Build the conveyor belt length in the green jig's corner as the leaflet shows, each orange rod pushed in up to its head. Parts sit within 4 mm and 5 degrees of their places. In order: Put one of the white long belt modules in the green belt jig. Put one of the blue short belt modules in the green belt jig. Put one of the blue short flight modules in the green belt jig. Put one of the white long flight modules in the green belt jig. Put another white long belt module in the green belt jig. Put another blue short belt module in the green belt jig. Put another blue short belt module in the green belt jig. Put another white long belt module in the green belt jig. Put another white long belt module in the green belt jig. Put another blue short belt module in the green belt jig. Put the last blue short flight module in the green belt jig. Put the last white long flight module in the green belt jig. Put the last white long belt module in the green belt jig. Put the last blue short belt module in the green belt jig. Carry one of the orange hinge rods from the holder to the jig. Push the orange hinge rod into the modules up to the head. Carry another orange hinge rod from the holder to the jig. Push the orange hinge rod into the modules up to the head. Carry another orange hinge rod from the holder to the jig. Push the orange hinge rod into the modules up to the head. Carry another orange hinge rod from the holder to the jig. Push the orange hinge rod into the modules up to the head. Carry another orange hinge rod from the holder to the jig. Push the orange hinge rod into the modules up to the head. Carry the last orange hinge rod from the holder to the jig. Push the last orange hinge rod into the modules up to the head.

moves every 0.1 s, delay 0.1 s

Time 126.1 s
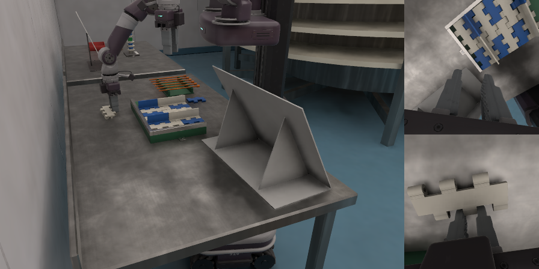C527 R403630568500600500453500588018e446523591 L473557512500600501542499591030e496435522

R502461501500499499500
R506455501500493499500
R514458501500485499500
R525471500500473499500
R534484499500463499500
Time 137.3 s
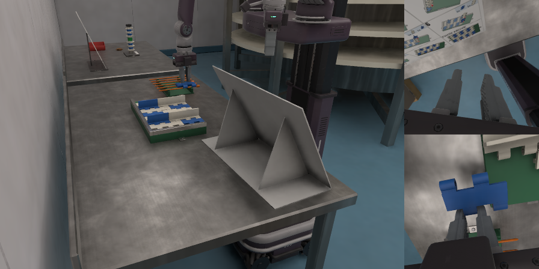C527 R476608590501600501408501462018e496485600 L552557508500600501512499599030e571435524

R483499474
R492499488
R497499497
hold
hold
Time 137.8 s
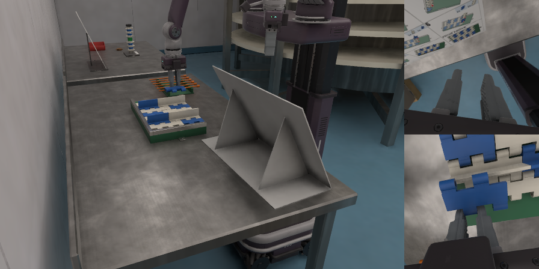C527 R468608578501600500408501462018e495489594 L552557508500600501513499599030e571435525

R498507508
R495516516
R492524523
R491527525
R494526519
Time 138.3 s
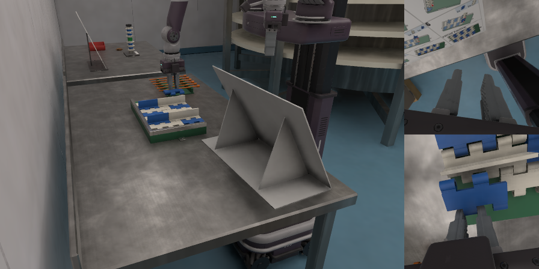C527 R465614583501600500408501462018e492494597 L552557508500600501513499599030e571435525

R497522509
R499513500
R499505496
R501500493
R504500492
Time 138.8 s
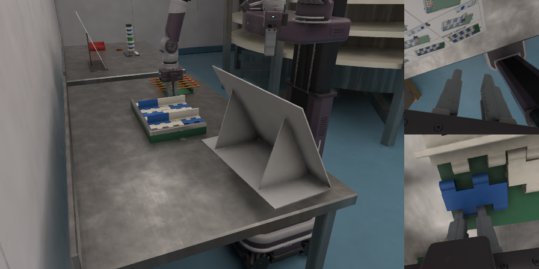C527 R463624587500600500408500462018e490503600 L552557508500600501512499599030e571435525

R505500491
R504500491
R503500495
hold
hold
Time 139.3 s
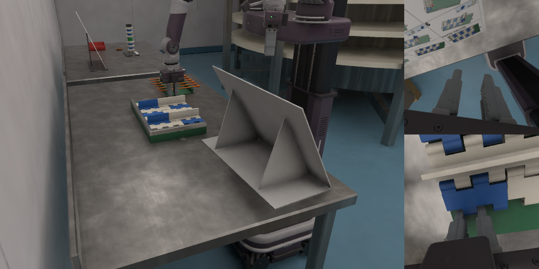C527 R465624583500600500408500462018e491504597 L552557508500600501513499599030e571435524

hold
R501500500500500500510
hold
hold
hold
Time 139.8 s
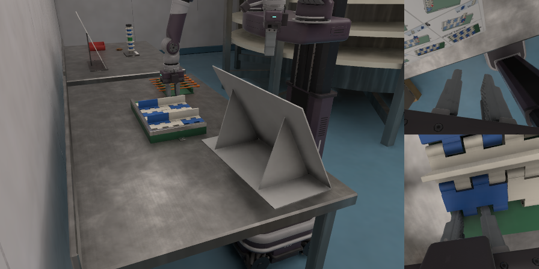C527 R465624583500600500408500462028e491504597 L552557508500600501512499599030e571435525

R501494501
R501485501
R500474503500503500500
R499464508501509500500
R497466517501520500500
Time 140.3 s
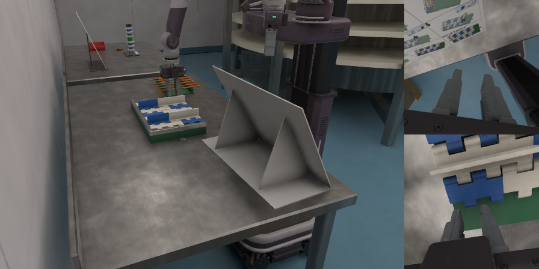C527 R465617584500600500406500465028e492498597 L552557508500600501512499599030e571435525

R496479528500534500500
R495493536500543500497
R494501539500546500500
R494503538501546500500
R495504538501546500500
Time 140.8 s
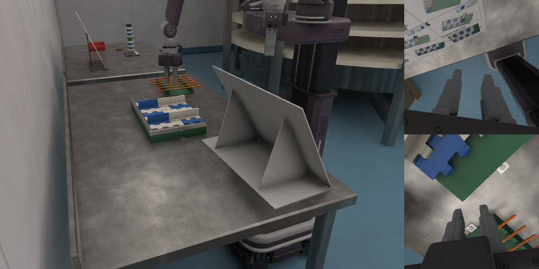C527 R462610597500600500402500522025e490489607 L552557508500600501513499599030e571435524

R495504538501546500500
R496504537501545500500
R496503532501539500500
R497502524500529500500
R498501514500517500500
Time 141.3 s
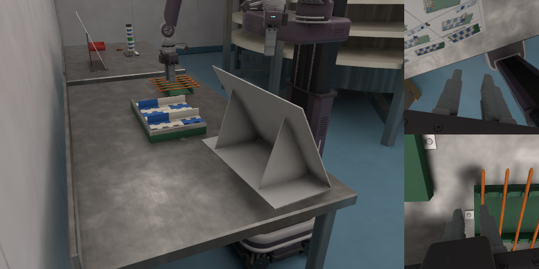C527 R459612617501600500452500588025e487491620 L552557508500600501512499599030e571435525

R500500506501507500500
hold
hold
R501498500500500501500
hold
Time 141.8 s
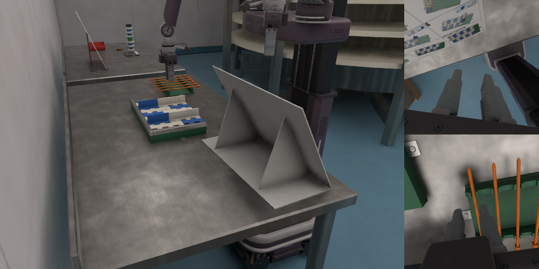C527 R459613620501600501462500592025e486491623 L552557508500600501512499599030e571435525

hold
hold
R504508503
R508517506
R510525508
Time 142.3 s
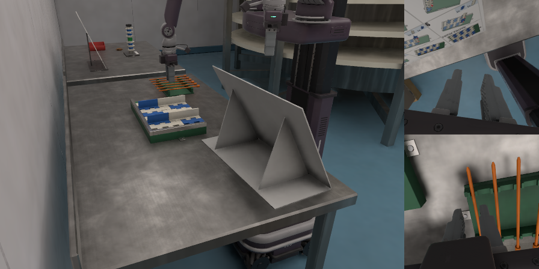C527 R459615621500600500462500592025e486492623 L552557508500600501513499599030e571435525

R509528508
R507525505
R504519502
R502510500
R501503500
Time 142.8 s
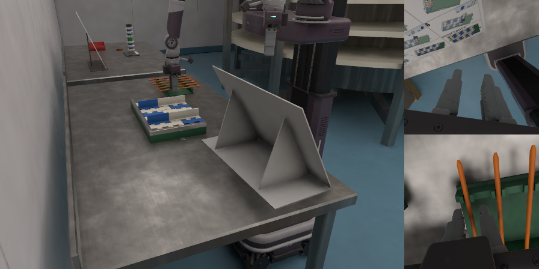C527 R462627623500600500462500592025e484503625 L552557508500600501512499599030e571435525

hold
R501498501500500500475
hold
R501499500
hold
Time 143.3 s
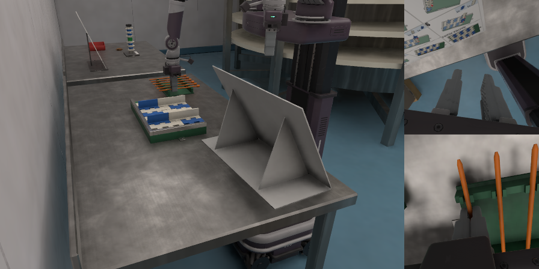C527 R462627623500600500462500592005e484504625 L552557508500600501512499599030e571435525

hold
hold
R500491500
R500481500
R501469500
R503462497
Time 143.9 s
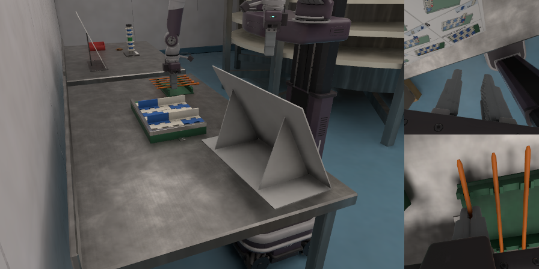C527 R462622623500600500462500592005e485500625 L552557508500600501512499599030e571435525

R510463486
R519470472
R528483459
R533494451
R535500448
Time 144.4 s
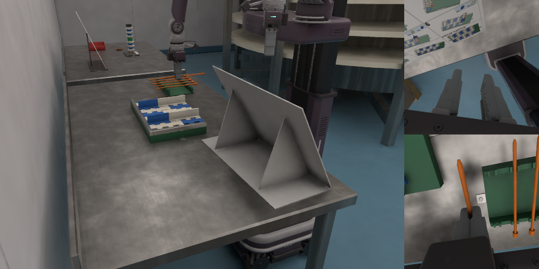C527 R470608610500600501462499592005e490485617 L552557508500600501512499599030e571435524

R535501448
R535501448
R536501448
R536501448
R536501447
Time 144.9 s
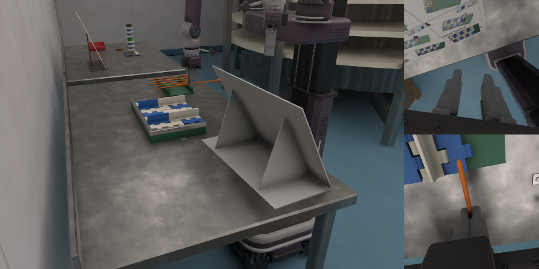C527 R488609583500600501462499592005e501484595 L552557508500600501512499599030e571435525

R535501447
R535501448
R534501449
R532501452
R526501463
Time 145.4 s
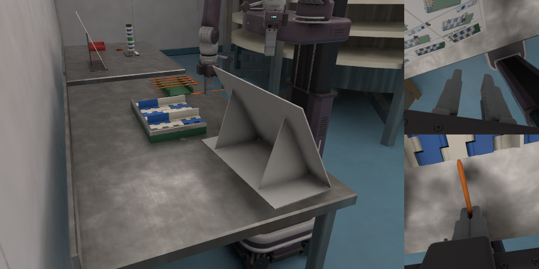C527 R505609556500600501462499592005e517486576 L552557508500600501513499599030e571435525

R518501475
R509500488
hold
hold
hold
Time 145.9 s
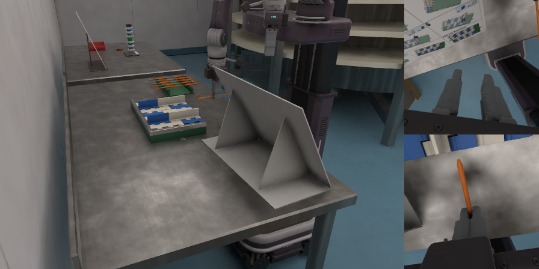C527 R511610547501600500462500592005e524488570 L552557508500600501513499599030e571435525

R504508494
R509517487
R513526480
R513531477
R508528481
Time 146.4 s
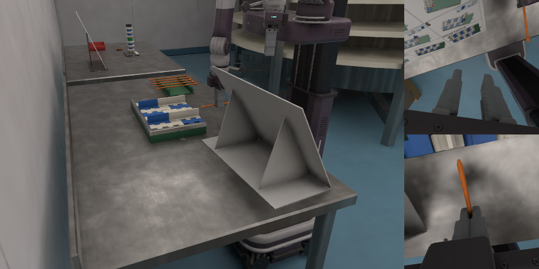C527 R515618540501600501462499592005e526495566 L552557508500600501512499599030e571435524

R502521488
R496510494
R493503497
R491499497
R492499497
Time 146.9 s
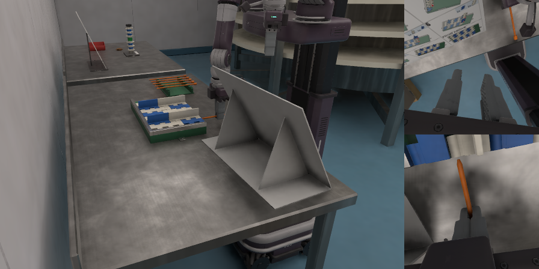C527 R515626535501600500462500592005e527506563 L552557508500600501513499599030e571435525

R495499499
hold
hold
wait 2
R495499499
R490499497
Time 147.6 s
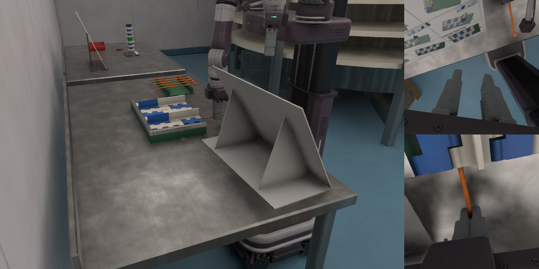C527 R512626534501600500462500592005e526506563 L552557508500600501512499599030e571435525

R487499495
R487499495500500501500
R488499496
R488499496
R488499496
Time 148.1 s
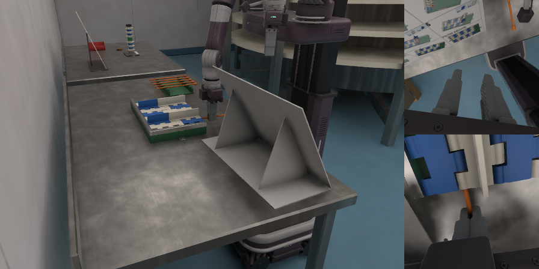C527 R506626532500600500462500592005e523509564 L552557508500600501513499599030e571435525

R488499496
R493499497
R498499500499500500518
hold
hold
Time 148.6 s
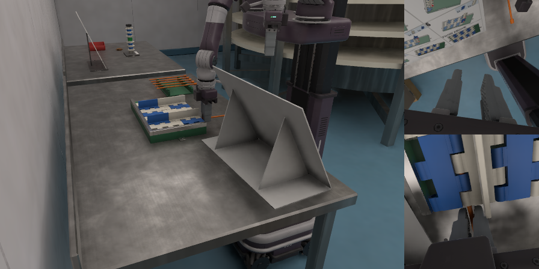C527 R501626530500600500462500592022e521511564 L552557508500600501513499599030e571435525

hold
R502499501
R511499505
R523499511
R542499519
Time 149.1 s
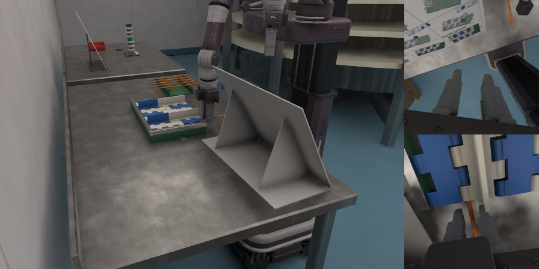C527 R504626531500600500462500592023e522510564 L552557508500600501512499599030e571435525

R558499525
R566499529
R564500529
R550500523
R533500516501500500477
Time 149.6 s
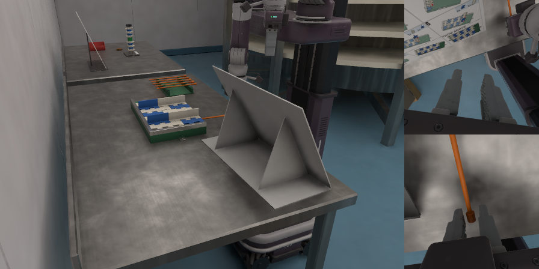C527 R531626542500600499462500592023e537502562 L553557508500600501512499599030e571435524

R517499509
hold
hold
R499500501
R493500498
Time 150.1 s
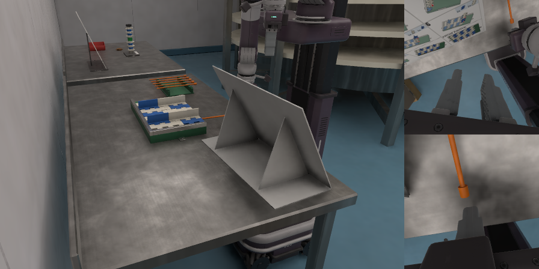C527 R540626546500600500462500592000e543500561 L552557508500600501513499599030e571435525

R487500495
R484500494
R485499494
R486499495
R486499494
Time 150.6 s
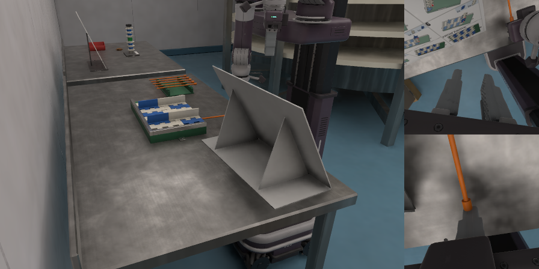C527 R533626543500600500462500592000e539501561 L552557508500600501512499599030e571435525

R486499495
R486499495
R486499495
R487499495
R487499496
